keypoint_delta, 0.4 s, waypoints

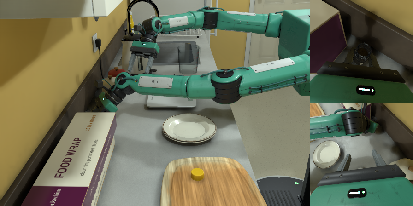R -82 449 1240, -29 70 -65, -92 -1 40, 68. L -271 590 1056, -72 64 -28, -37 -1 93, 41. Camera 642, -1 44 90, 100 3 0

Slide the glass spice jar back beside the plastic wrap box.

R500500500 L500500500491499522508499479
